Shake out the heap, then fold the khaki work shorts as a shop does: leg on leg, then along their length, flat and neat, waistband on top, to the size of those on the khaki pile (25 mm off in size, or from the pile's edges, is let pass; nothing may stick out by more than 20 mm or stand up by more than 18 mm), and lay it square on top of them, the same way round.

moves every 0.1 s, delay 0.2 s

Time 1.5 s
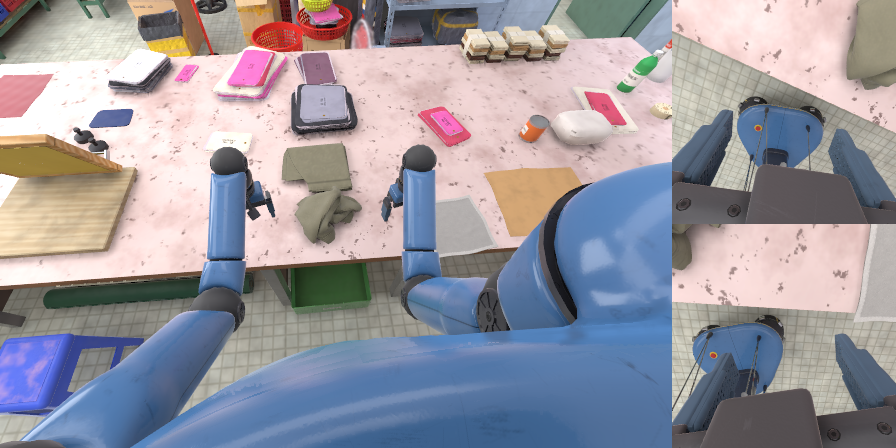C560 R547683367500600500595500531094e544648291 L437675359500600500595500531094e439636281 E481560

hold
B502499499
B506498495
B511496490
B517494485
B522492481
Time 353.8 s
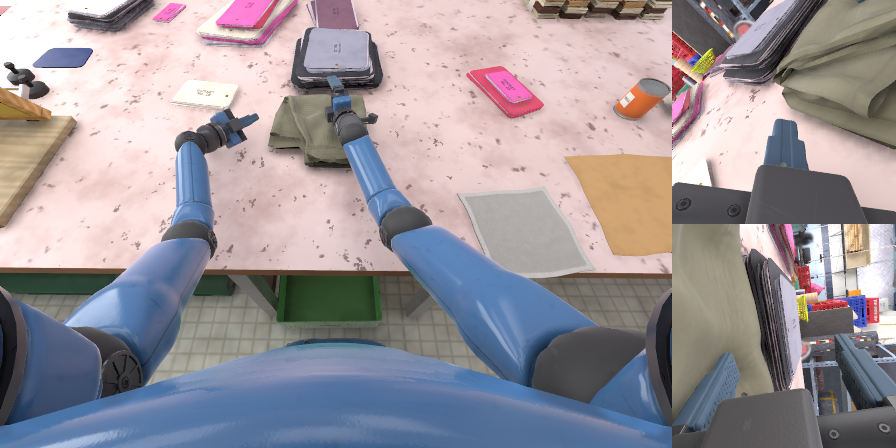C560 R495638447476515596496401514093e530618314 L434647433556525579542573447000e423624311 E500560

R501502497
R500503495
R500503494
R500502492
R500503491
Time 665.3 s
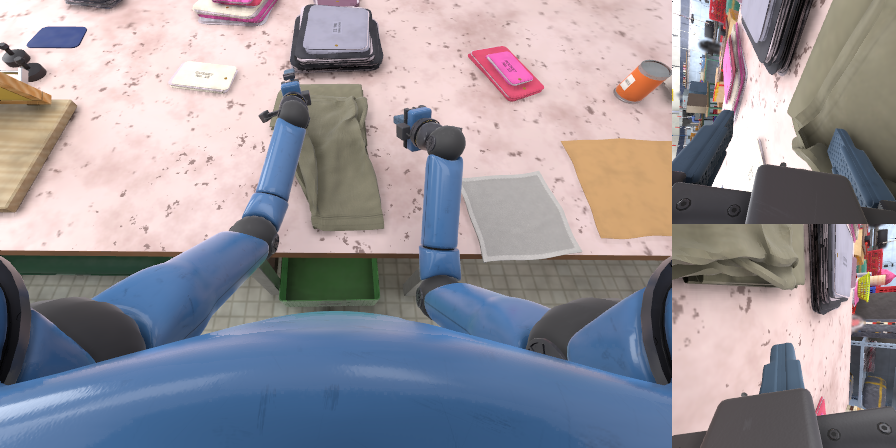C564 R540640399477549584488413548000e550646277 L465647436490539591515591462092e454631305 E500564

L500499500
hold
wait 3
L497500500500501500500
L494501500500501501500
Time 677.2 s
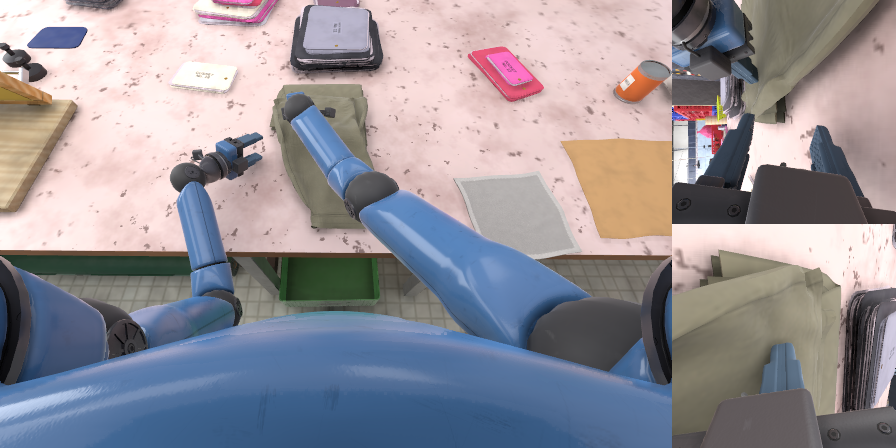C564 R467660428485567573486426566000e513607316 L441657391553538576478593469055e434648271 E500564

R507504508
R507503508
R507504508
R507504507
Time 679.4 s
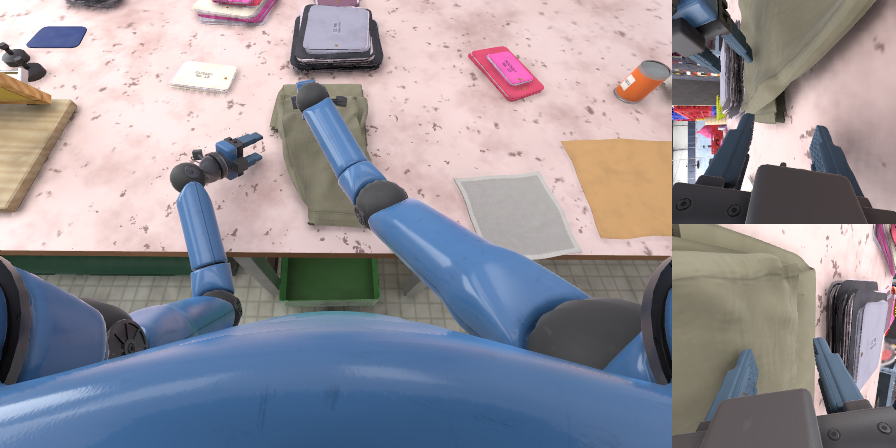C564 R476649429482563575485423561060e520617312 L441657390553538576478593469055e434648271 E500564

R542483483504494501500
R543487483504494502500
R542492481503493502500
R540496479503493501500
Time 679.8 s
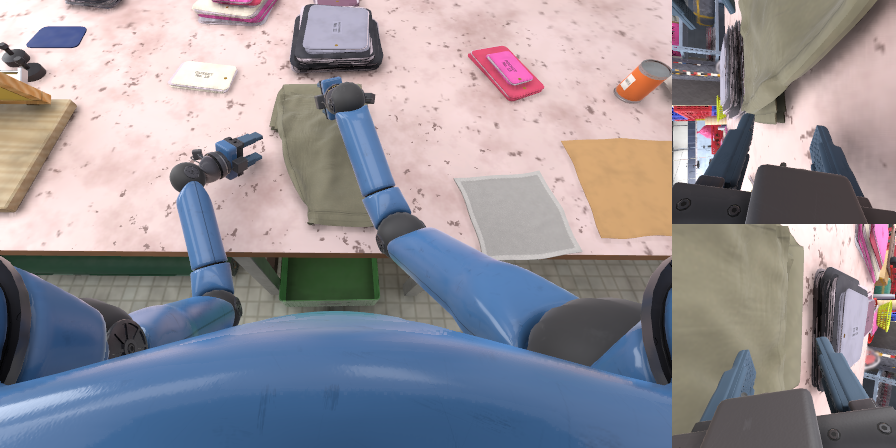C564 R493641420473558577481419555060e532631302 L441657390553538576478593469055e434648271 E500564

R538499477504493502500
R538501475505493503500
R539502472505492502500
R538503470504492502500
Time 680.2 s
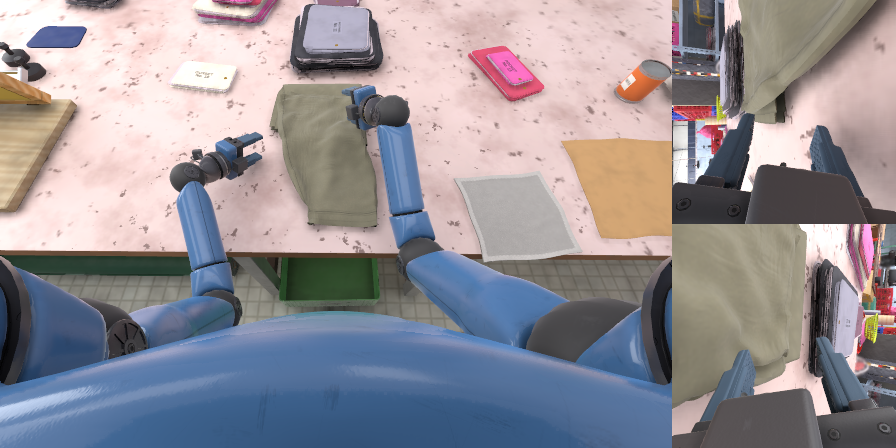C564 R511641410463553577478415548060e543640291 L441657390553538576478593469055e434648271 E500564

R535504471504492503500
R530505473504492503500
R524508475504493502500
R518513478504493502500
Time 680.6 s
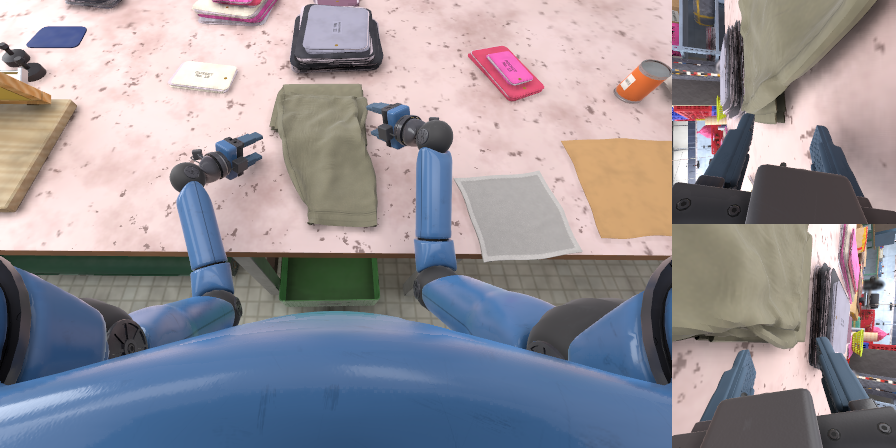C564 R526642397452546575475411539060e551646279 L441657390553538576478593469055e434648271 E500564

R512519482504494503500
R508527486503495503500
R505530490502496502500
R503525493501497501500
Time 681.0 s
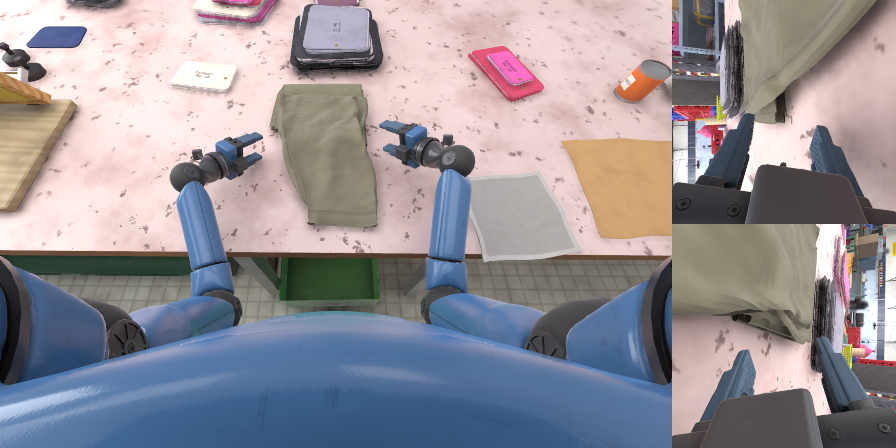C564 R532651388443540572476408531060e553649270 L441657390553538576478593469055e434648271 E500564

R501517496
R501508498
R500502499500500500500
hold
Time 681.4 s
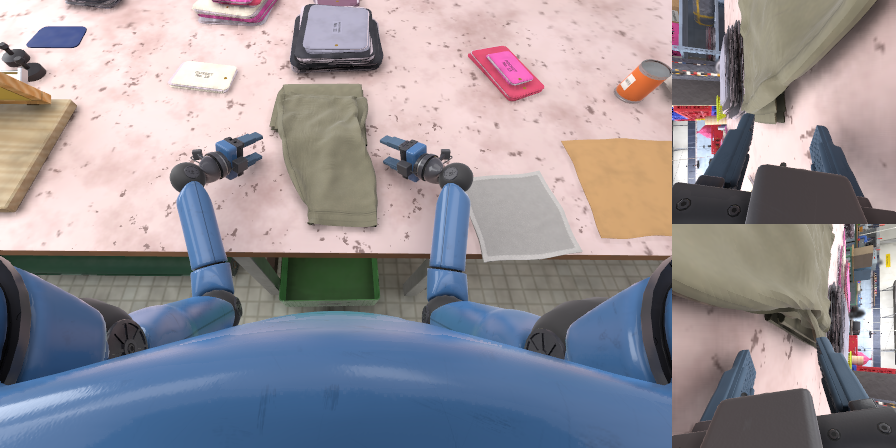C564 R533658386441538571476408530060e553649267 L441657390553538576478593469055e434648271 E500564

hold
R499495502
R498490504499502499500
R497484505499504499500
R494480507499504499500
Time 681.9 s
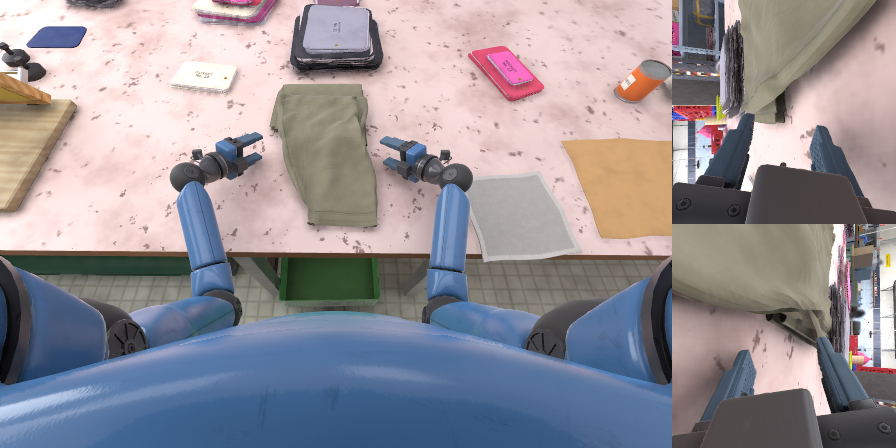C564 R532657387442538571476408530060e553649268 L441657390553538576478593469055e434648271 E500564

R492478510498505498500
R490479511497506498500
R488484511497506498500
R486489512498506498500
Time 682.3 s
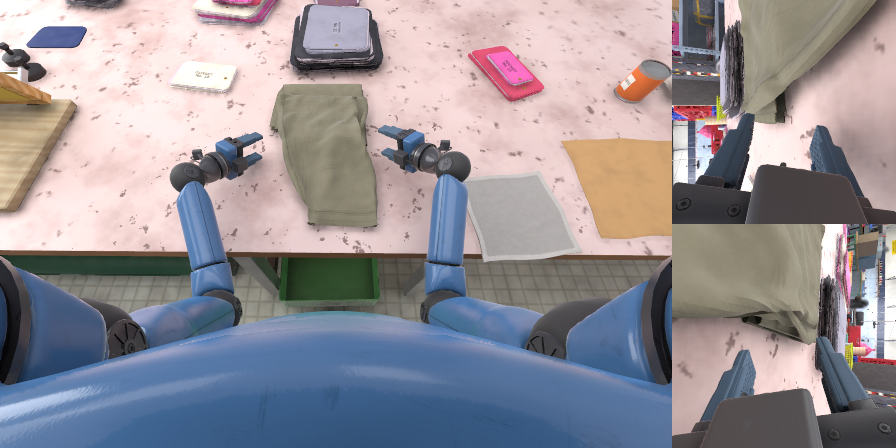C564 R529649390448542574476409534060e552648272 L441657390553538576478593469055e434648271 E500564

R482494513498505499500
R478497515498504499500
R474498516498504499500
R473498515498504499500
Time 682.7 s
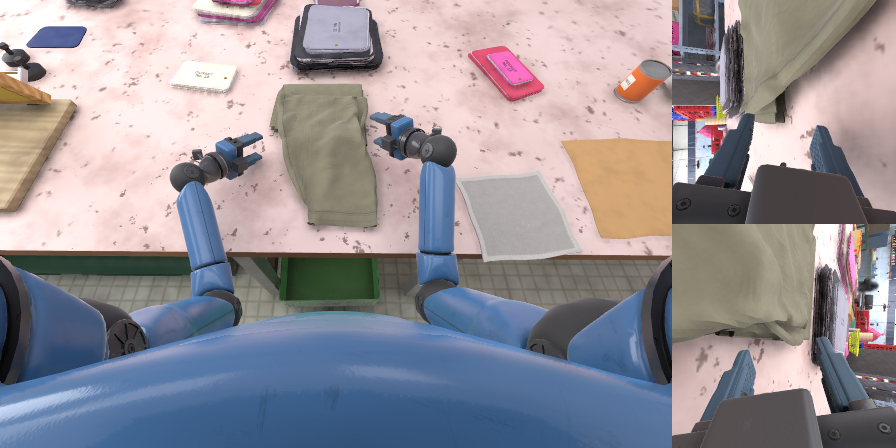C564 R522644396455546577477411540060e548646278 L441657390553538576478593469055e434648271 E500564

R474498514498503499500
R477499512498503499500
R484501509499503499500
R491506506499502499500
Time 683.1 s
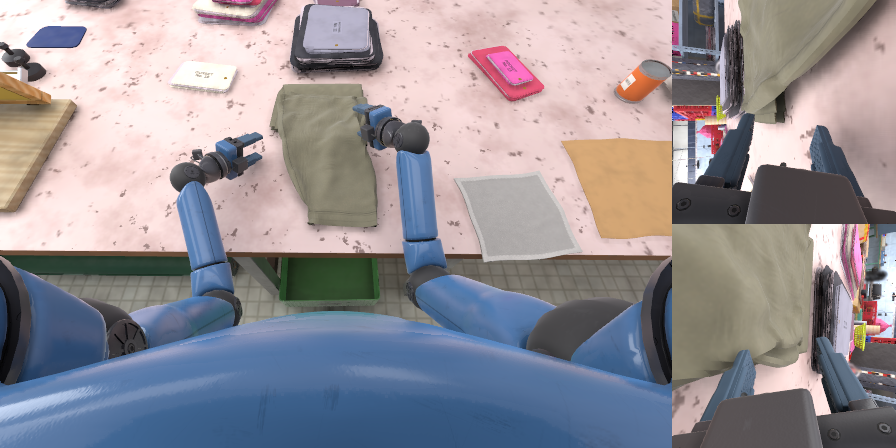C564 R511644403460549577478413544060e544643284 L441657390553538576478593469055e434648271 E500564

R496513505
R498519503
R499519501
R499514500
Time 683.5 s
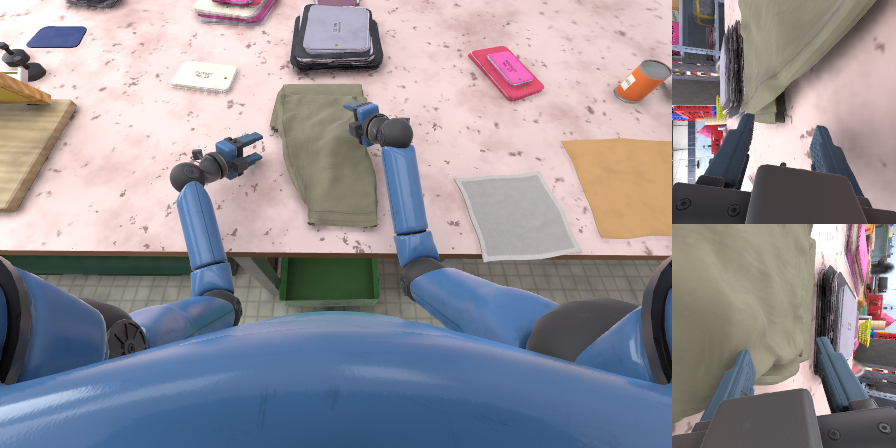C564 R507648406463551578478414545060e542643285 L441657390553538576478593469055e434648271 E500564

R500507499
hold
hold
hold
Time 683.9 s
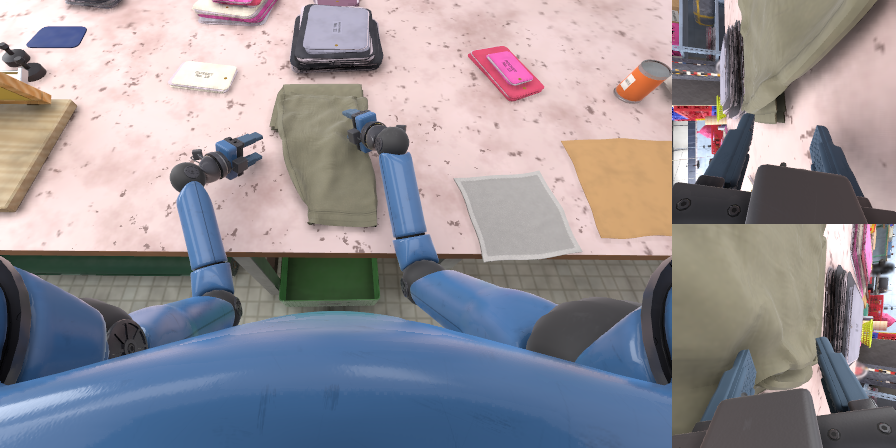C564 R507652406462550578478413545060e543643284 L441657390553538576478593469055e434648271 E500564

hold
R501503500
R503503500
R505502500
R507502500
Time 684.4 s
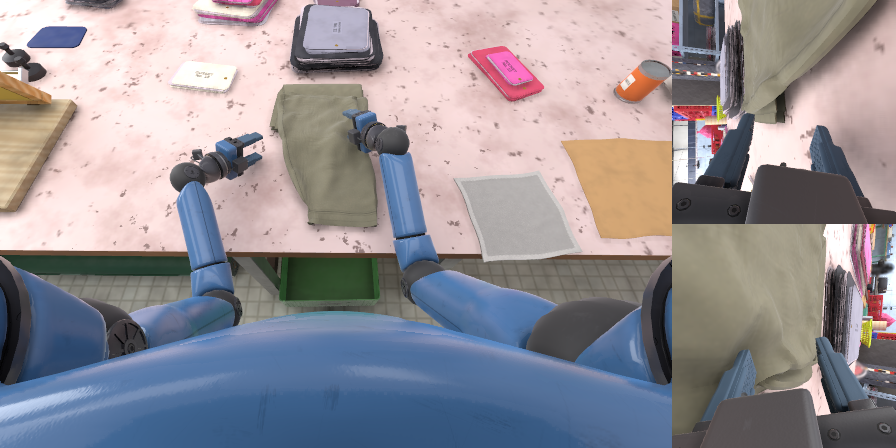C564 R507653406462550578478413545059e543643284 L441657390553538576478593469055e434648271 E500564

R509502500
R510502500
R510502500
R510502500
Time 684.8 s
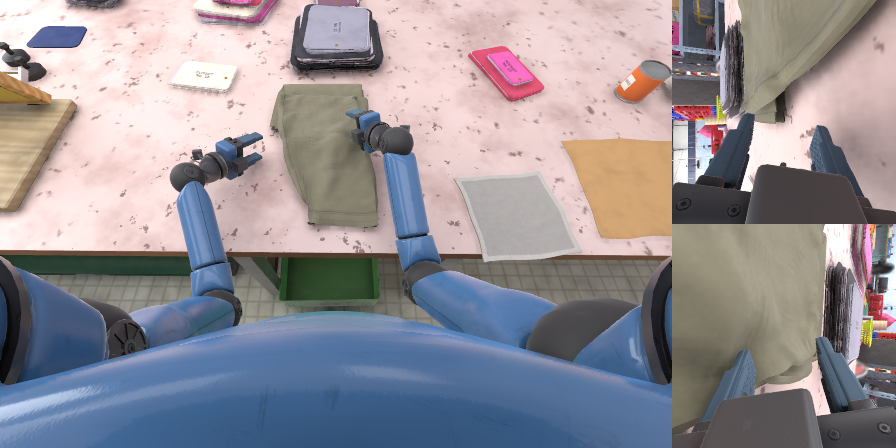C564 R510652406462550578478413545060e544643284 L441657390553538576478593469055e434648271 E500564

R510502500
R509502500
R507502500
R506502500
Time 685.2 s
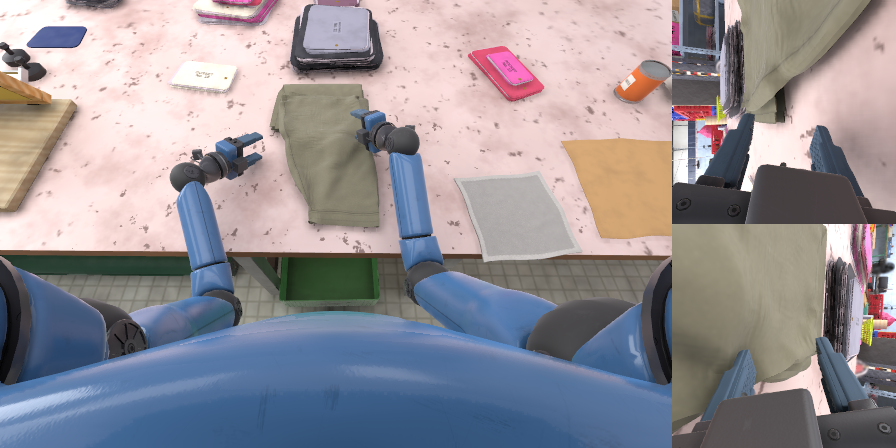C564 R513652406462550578478413545060e545644284 L441657390553538576478593469055e434648271 E500564

hold
hold
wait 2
R503496499500500499500
R504490498501499500500
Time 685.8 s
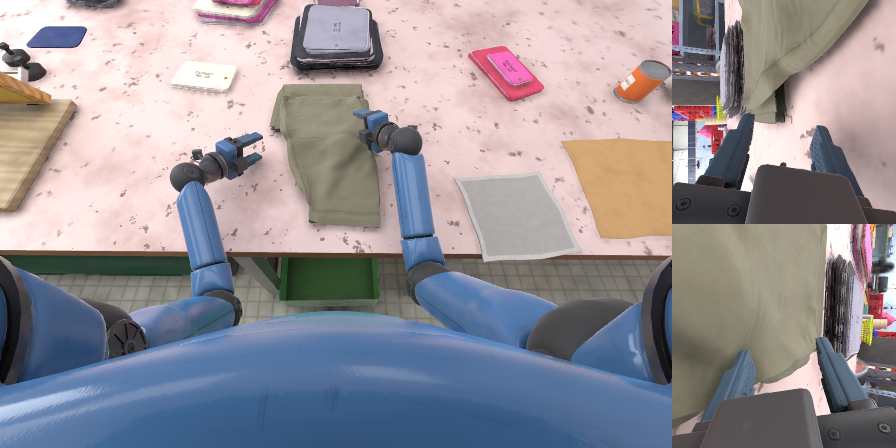C564 R514652406462550578478413545060e545644284 L441657390553538576478593469055e434648271 E500564

R505484496502498500500
R506481493502497501500
R511487490502496501500
R517496488503495501500
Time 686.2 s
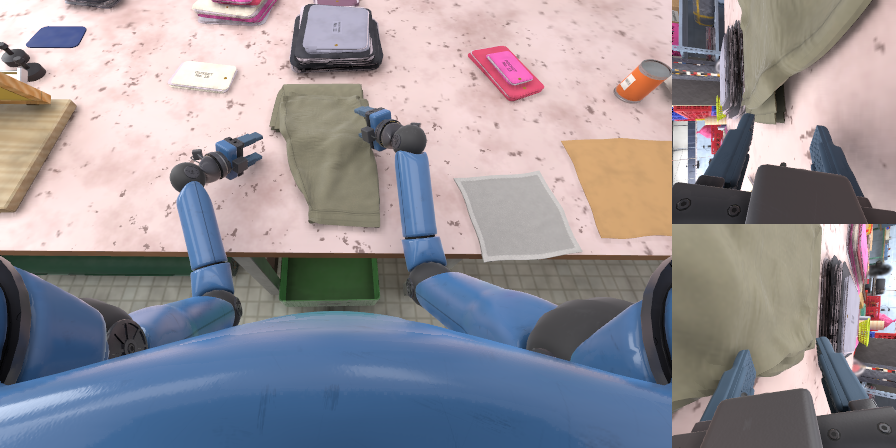C564 R516647405460548578478412543060e546644283 L441657390553538576478593469055e434648271 E500564

R524502485503494502500
R528504483502493502500
R528505482502494502500
R525506482502494502500
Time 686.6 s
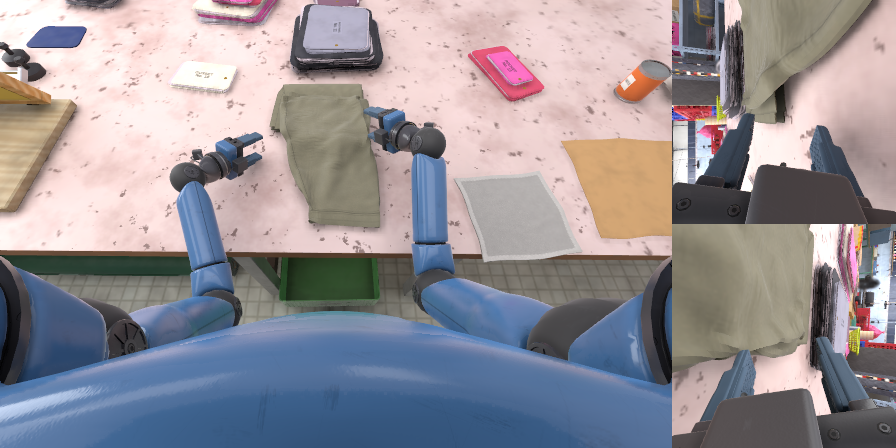C564 R524646399453545576476410538060e551646278 L441657390553538576478593469055e434648271 E500564

R518509483502494501500
R512513485502495501500
R508517487502496502500
R506520489502497501500
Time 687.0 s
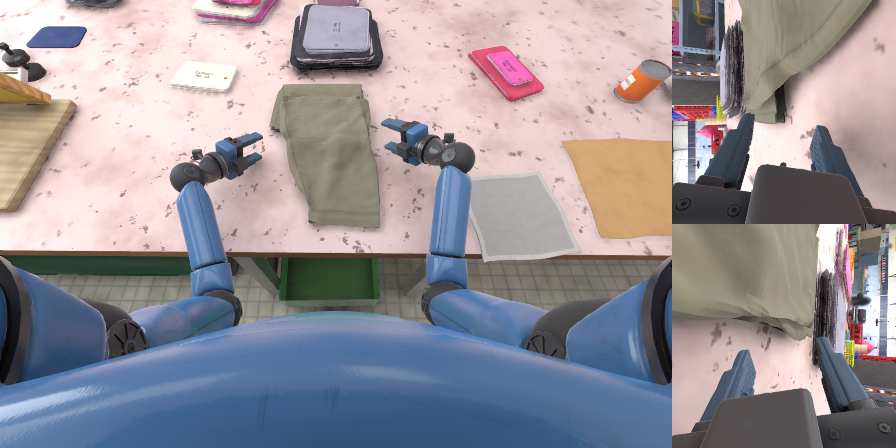C564 R534650391445541573475409533060e554648272 L441657390553538576478593469055e434648271 E500564

R504517493501498501500
R502513495
R501506497500499500500
R500502499
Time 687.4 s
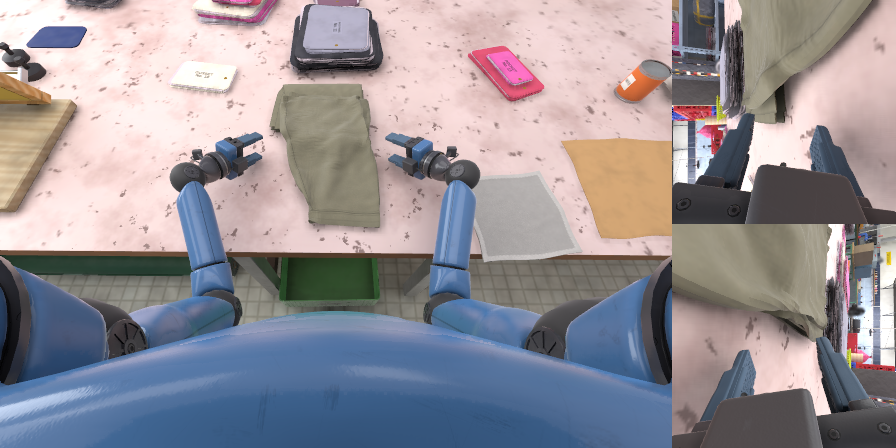C564 R536657387441538571476408530060e554649268 L441657390553538576478593469055e434648271 E500564

hold
hold
R498499500501498501510
R496499499501496501500
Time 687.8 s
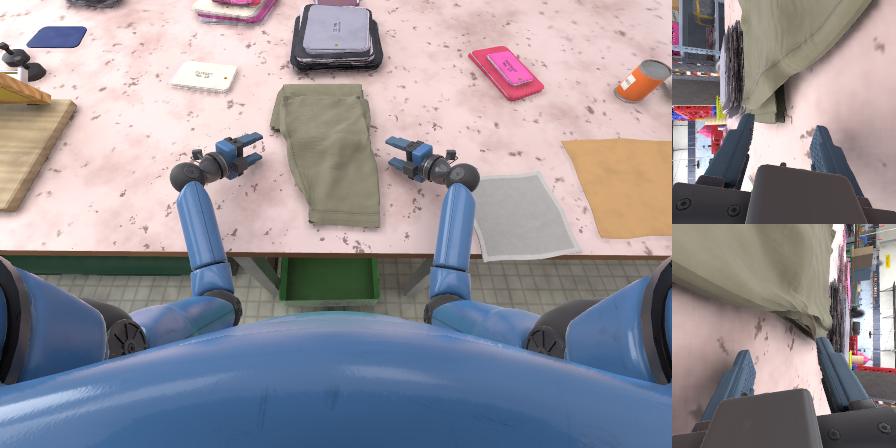C564 R536659386441538571476408529060e554649267 L441657390553538576478593469055e434648271 E500564

R495500500501493501500
R492500501502491502500
R489500501502488503500
R487500502502487503500
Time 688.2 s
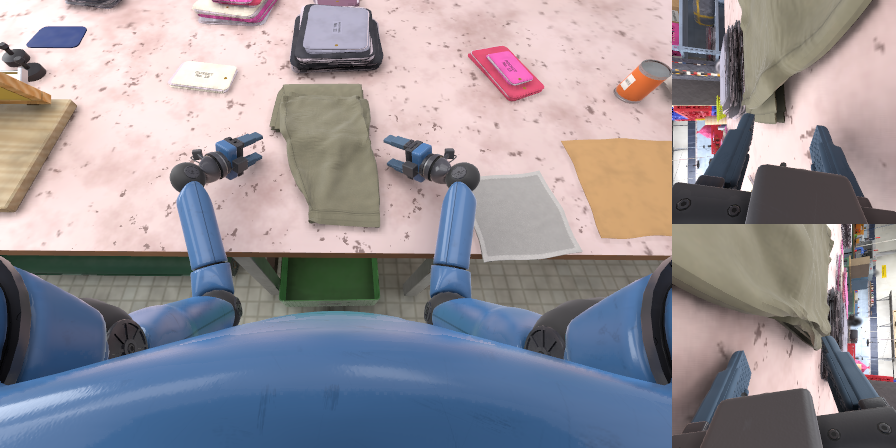C564 R534658386435536567475407526070e555648271 L441657390553538576478593469055e434648271 E500564

R486499503503488503500
R484499503502490502500
R484500505501492501500
R486501506500494500500
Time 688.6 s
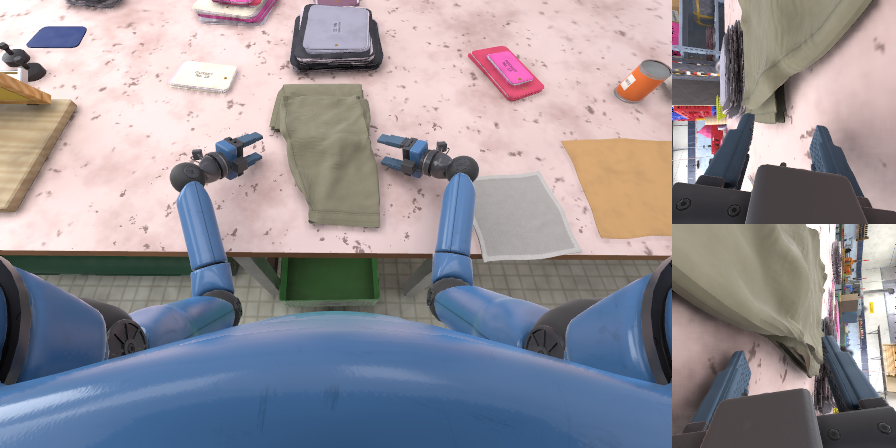C564 R528658387422530555475405517070e556646278 L441657390553538576478593469055e434648271 E500564

R489501505500497500500
R492501503500498500500
R496500502
hold
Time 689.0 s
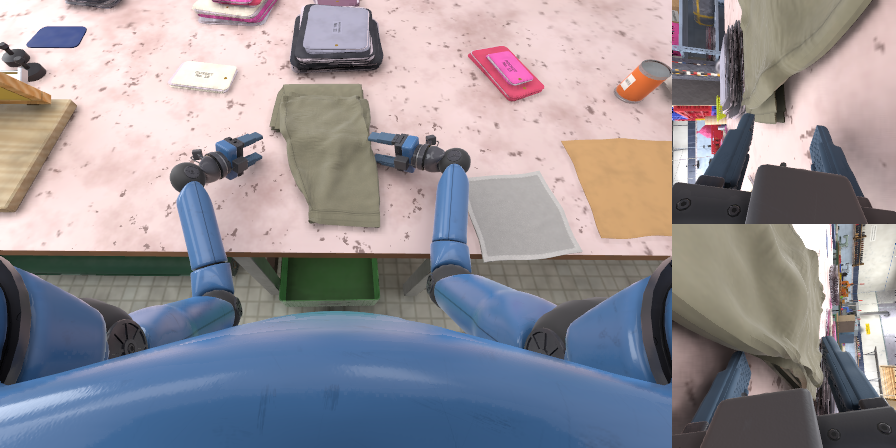C564 R523659390418530549474405515070e556644283 L441657390553538576478593469055e434648271 E500564

hold
R499499500
R497499500
R494500501
R492500502
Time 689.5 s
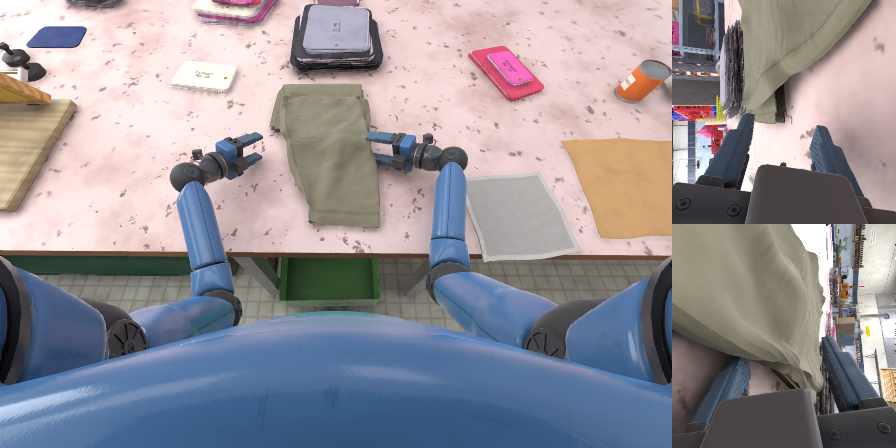C564 R522659390418530548474405515070e556644283 L441657390553538576478593469055e434648271 E500564

R490500502
R489500503
R490499503
R491499502
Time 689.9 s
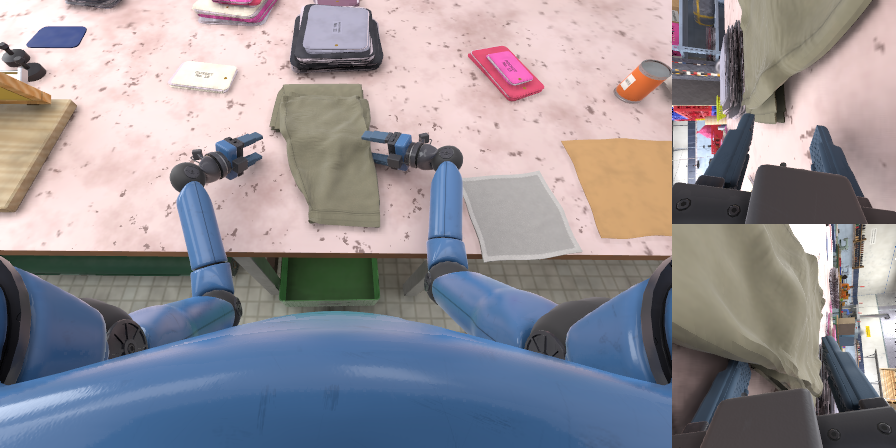C564 R518659391418530548474405515070e554643284 L441657390553538576478593469055e434648271 E500564

R494499501
R496499501
hold
hold
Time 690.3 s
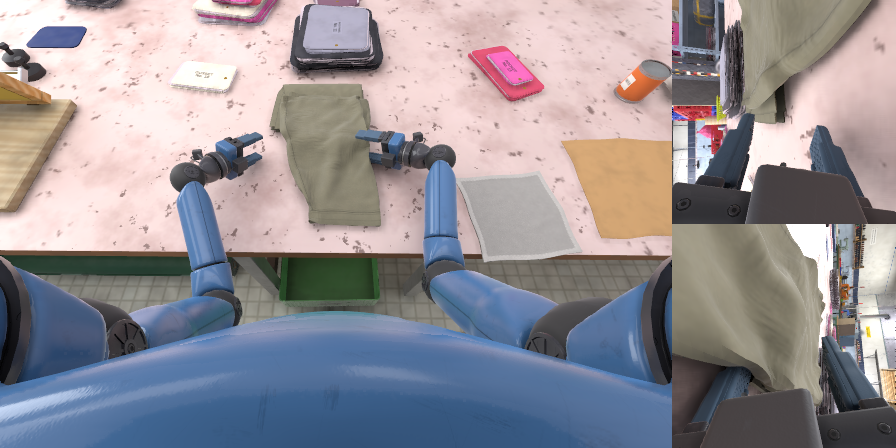C564 R515659392418530548474405515070e554643284 L441657390553538576478593469055e434648271 E500564

hold
R500498500
R499496500500501501500
R499494500501502501500
R498493500501503501500
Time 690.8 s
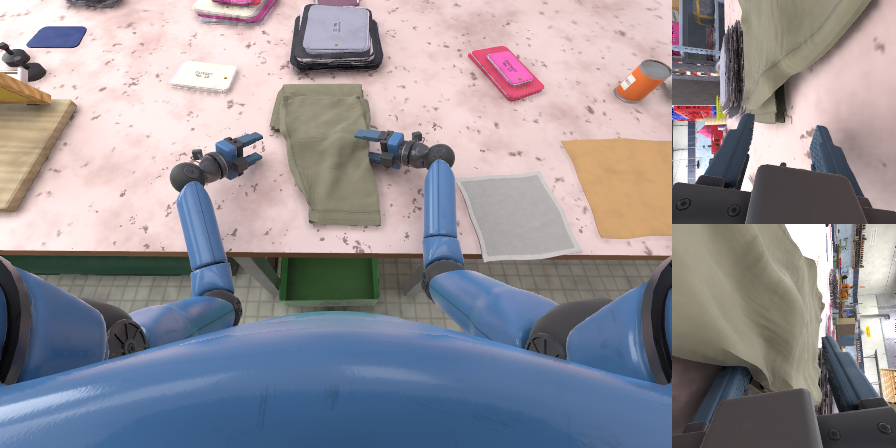C564 R514658392418530548474405515070e553643284 L441657390553538576478593469055e434648271 E500564

R498492500501503502500
R499490501501504502500
R500490501501505502500
R500490502502506502500
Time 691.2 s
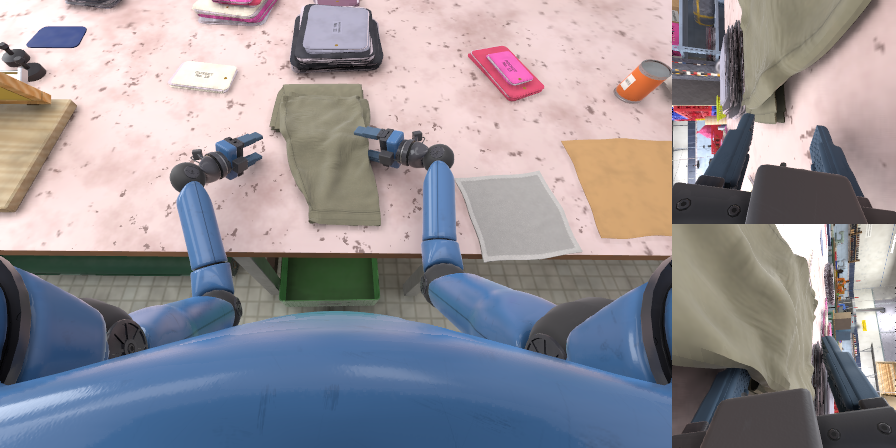C564 R514655392419527552477404515070e553644282 L441657390553538576478593469055e434648271 E500564

R500491501502506501500
R500491501501506501500
R500493501501504501500
R500496501500503501500
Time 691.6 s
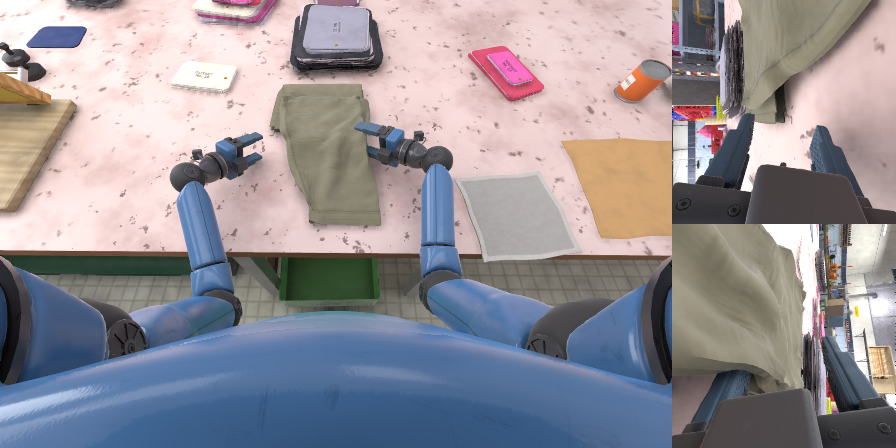C564 R514651393424524560481403515070e552646278 L441657390553538576478593469055e434648271 E500564

hold
hold
hold
hold
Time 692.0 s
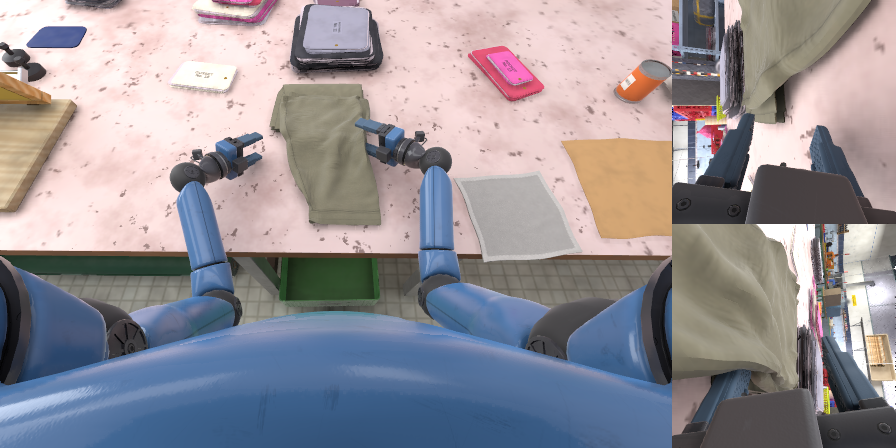C564 R514649393426523563482403515070e551646277 L441657390553538576478593469055e434648271 E500564

R499500500501501500500
R499500500501503500500
R499500501500504500500
R499500501500503500500
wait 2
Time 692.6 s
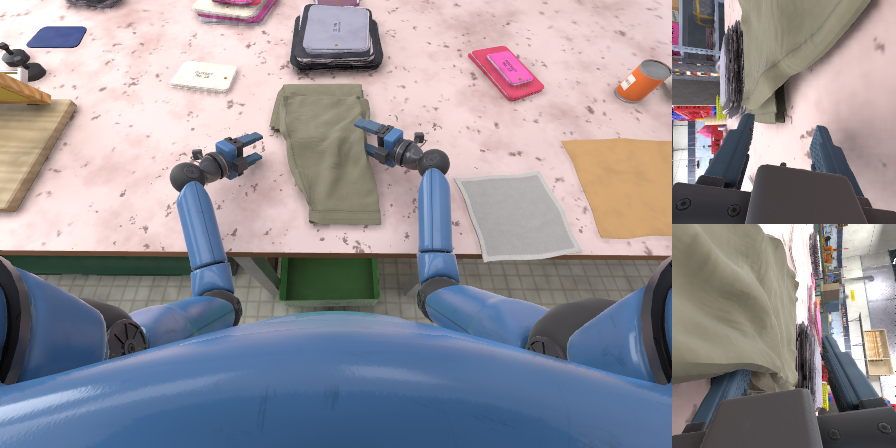C564 R513650394429523566483403516070e551647276 L441657390553538576478593469055e434648271 E500564

hold
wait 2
R499500500500501500460
R500501500500501500460
R500502499500500500460
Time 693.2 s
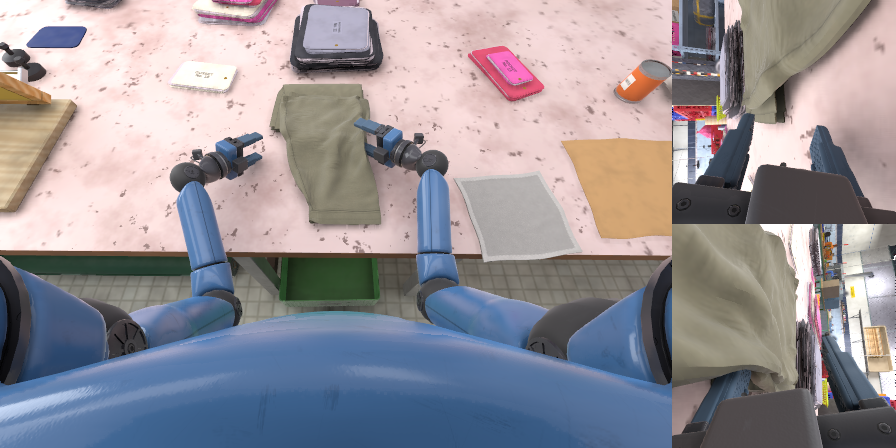C564 R513650394429523567483403516070e551647275 L441657390553538576478593469055e434648271 E500564

R501504499500500500460
R501505499499501500460
R501506499499502500465
R501507499
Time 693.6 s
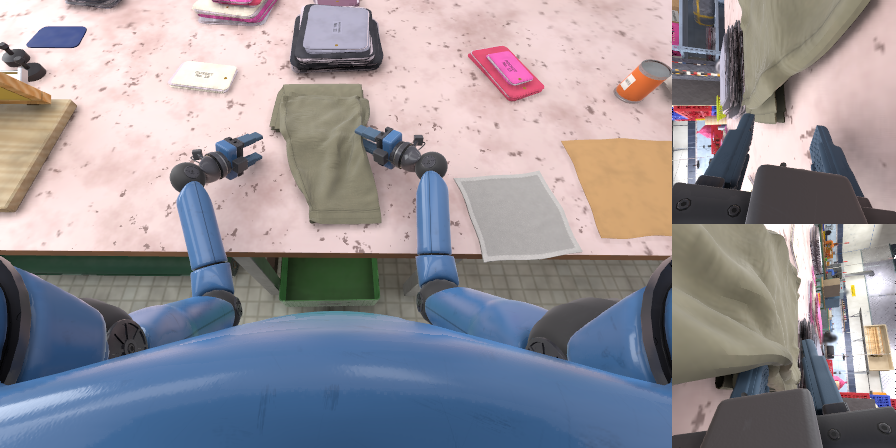C564 R513652393430524567483403517020e551647275 L441657390553538576478593469055e434648271 E500564

R501507499500501499500
R501506499
R501504499
R501503500500501500500
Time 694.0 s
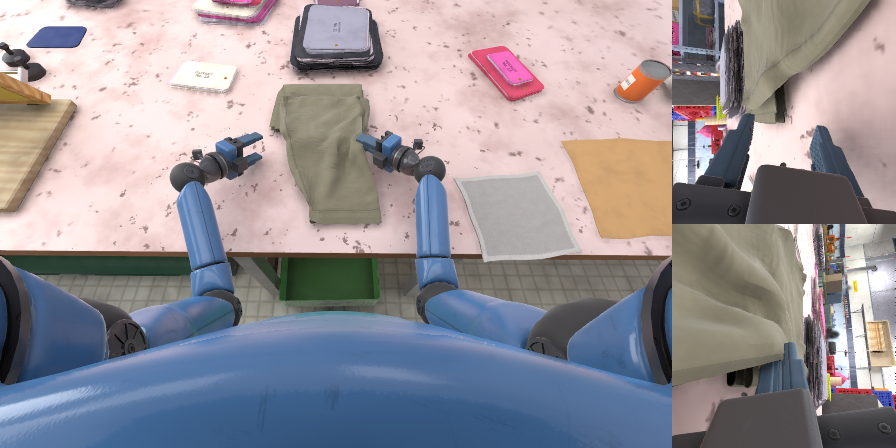C564 R514654393431524568483403517003e550648273 L441657390553538576478593469055e434648271 E500564

hold
hold
hold
R502500499
R505500500499501500500
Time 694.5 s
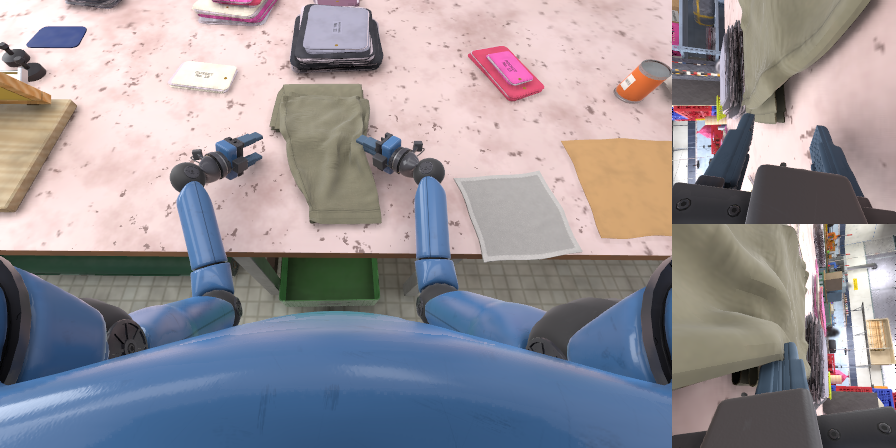C564 R514655393432524569483403517003e550648273 L441657390553538576478593469055e434648271 E500564

R508500500
R510500500500501499500
R512501500500502499500
R514501501499502499500
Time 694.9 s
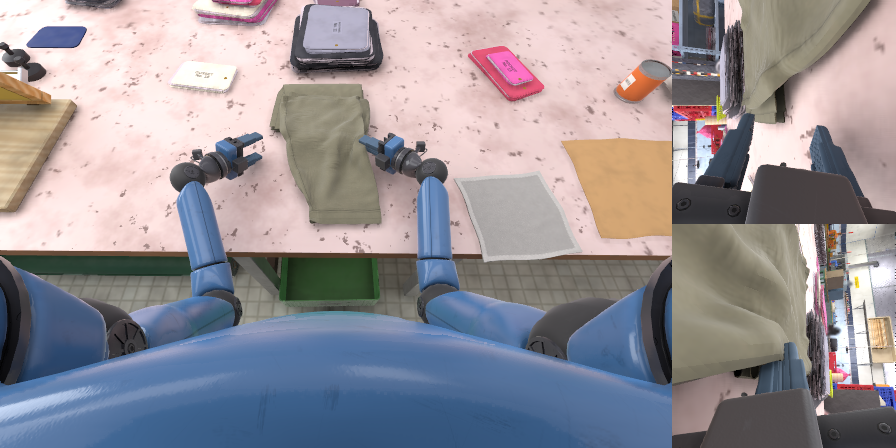C564 R517655393433525570482403518003e551648273 L441657390553538576478593469055e434648271 E500564

R513500501499502500500
R511499500500502500500
R508500500
R506500500500501499500
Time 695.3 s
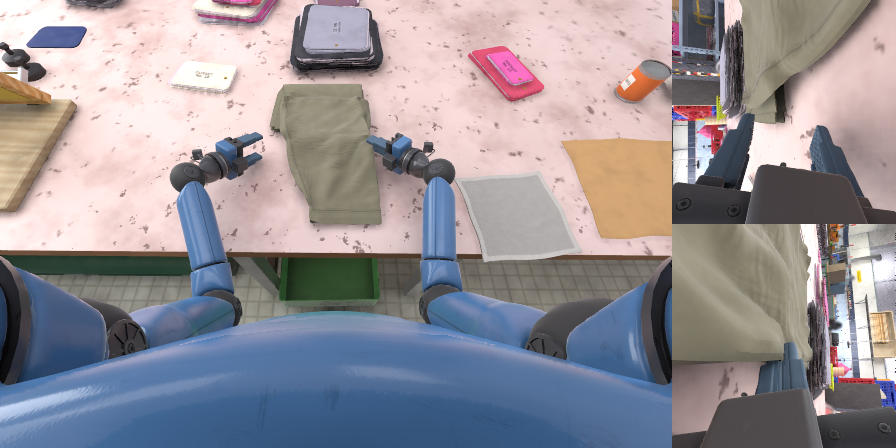C564 R523656393435526571483403519003e552648272 L441657390553538576478593469055e434648271 E500564

hold
hold
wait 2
L503500502501502500515
L506500505501505499500
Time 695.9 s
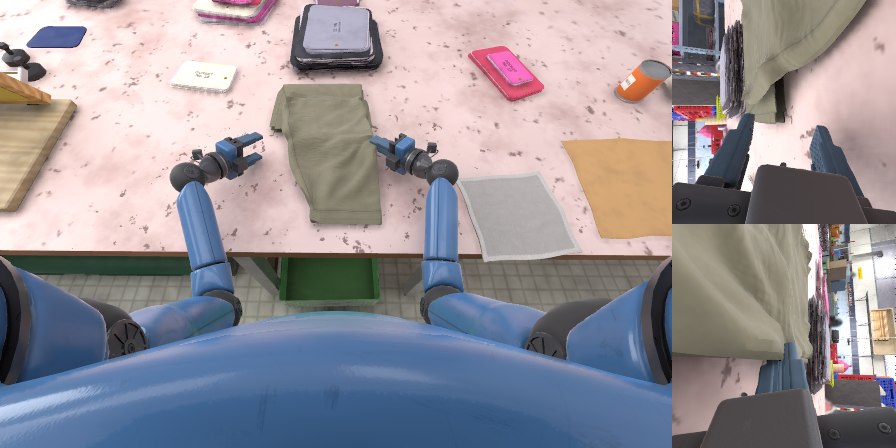C564 R524656393436527572482404519003e552648272 L441657390553538576478593469055e434648271 E500564

L509500509501507499500
L512501511501509499500
L516501512501511499500
L518501513501513499500
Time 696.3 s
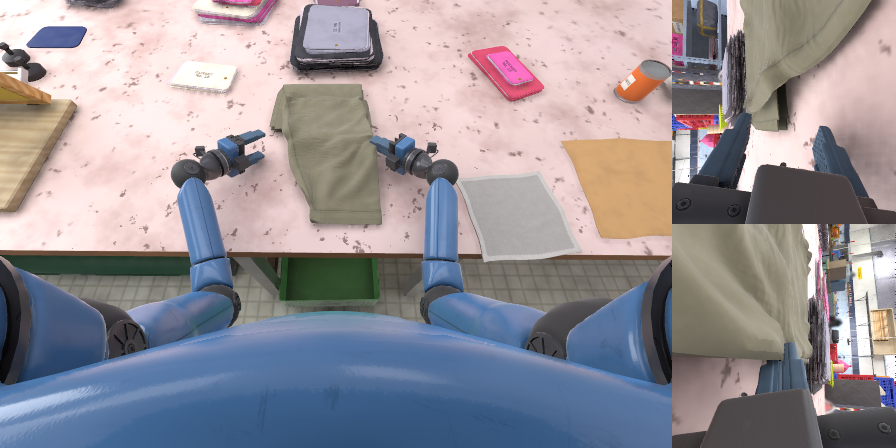C564 R524656393436527572482404519003e552648272 L444657393560536572477593472070e432646277 E500564

L519501513501513499500
L519501513501513499500
L519501512501510499500
L519501510501507499500
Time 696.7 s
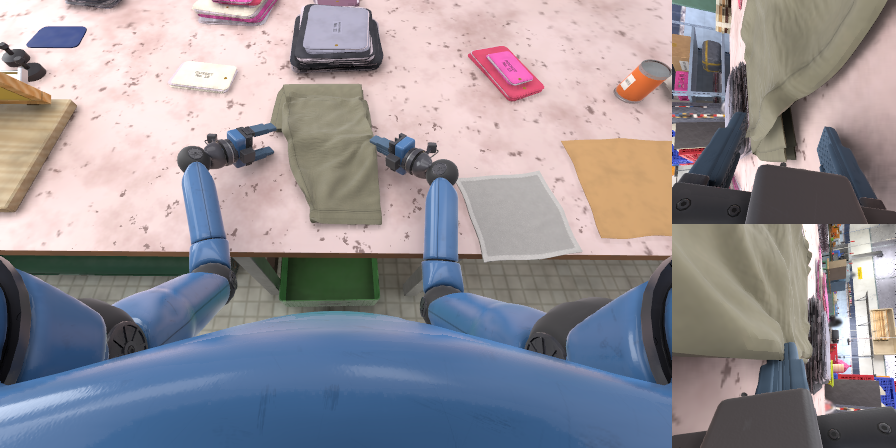C564 R524656393436527572482404519003e552648272 L452658399573534560474594478070e430641289 E500564

L518501508500505500500
L515501508500503500500
L511501506500502500500
L508501504500502500500
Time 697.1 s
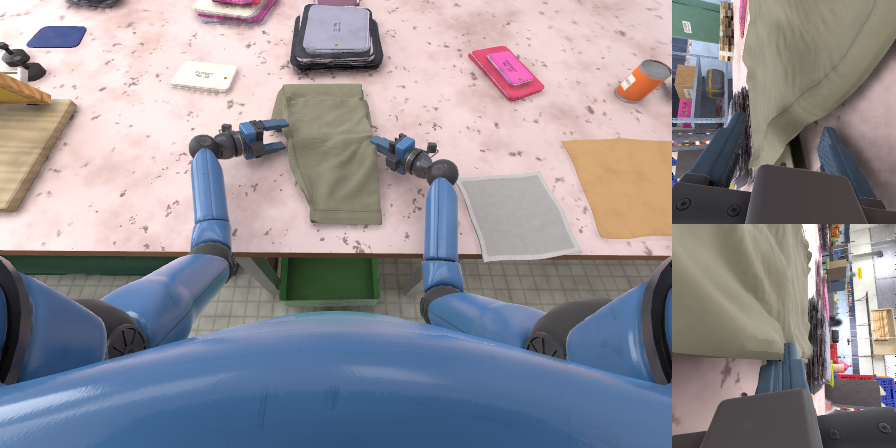C564 R524656393436527572482404519003e552648272 L460659403579533552473595482070e431637296 E500564

L504500502
hold
hold
L500500499
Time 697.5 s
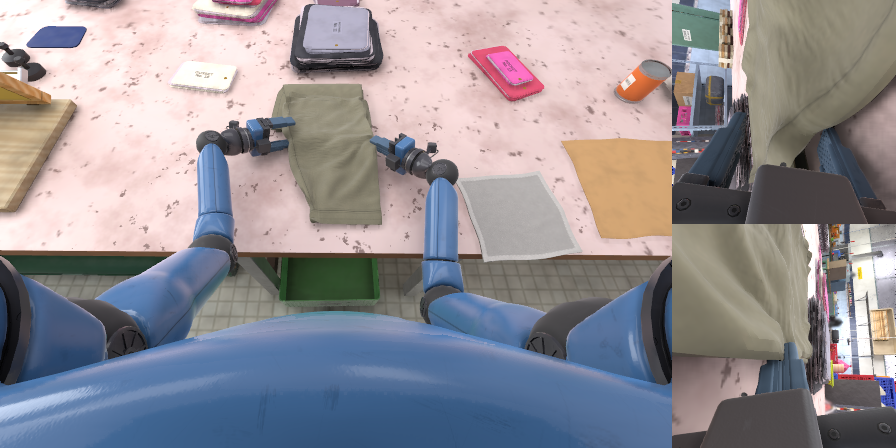C564 R524656393436527572482404519003e552648272 L463659405580532550473595483070e432636297 E500564

hold
hold
L502499500
L504499501
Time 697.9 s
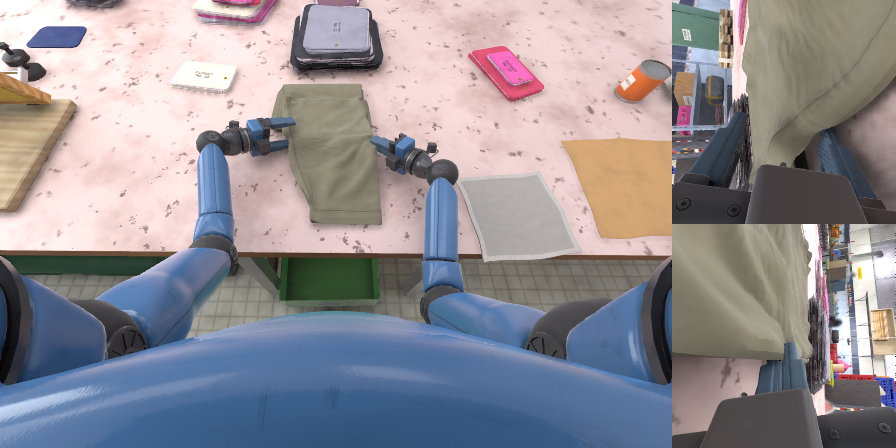C564 R524656393436527572482404519003e552648272 L463659405580532550473595483070e432636297 E500564

L507500501
L510500502
L510500502
R501500500 L509499501
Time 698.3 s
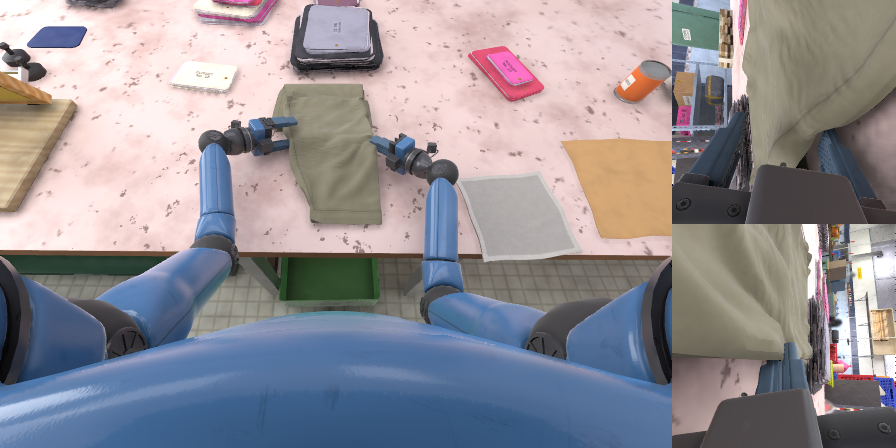C564 R524656393436527572482404519003e552648272 L466659405580533550472595483070e433637297 E500564

L507497500
L505495499501499499500
L503492498502499498500
L503489498502499497500
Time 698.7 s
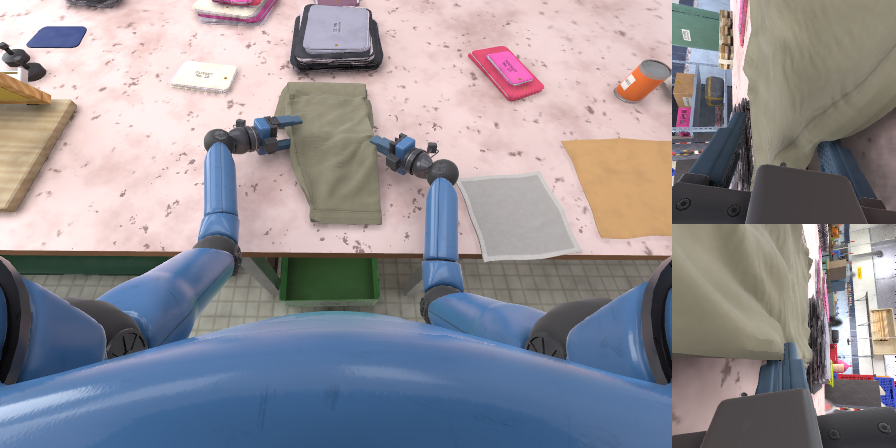C564 R524656393436527572482404519003e552648272 L469658405580532551473595483071e434637297 E500564

L502487498502498497500
L502488497502497497500
L502490497502497498500
L502492498501498498500
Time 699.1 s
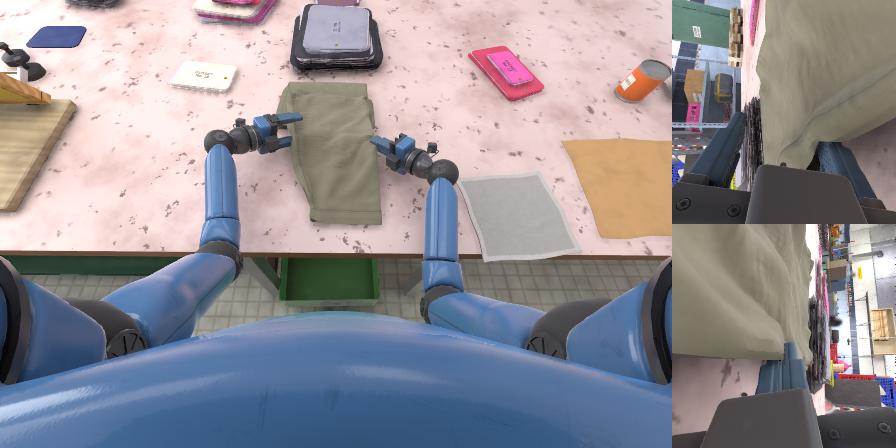C564 R524656393436527572482404519003e552648272 L470653404580527554477596485070e435639293 E500564

L501494499501498498500
L501497499
L500498499
hold
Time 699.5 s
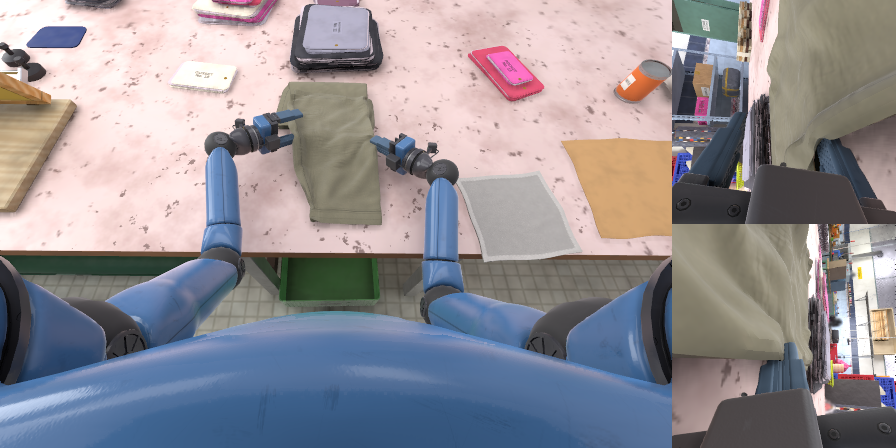C564 R524656393436527572482404519003e552648272 L470651404579525557480597485070e435640291 E500564

hold
hold
L501499499500499500500
L503499498501498499500
L505499498501497499500
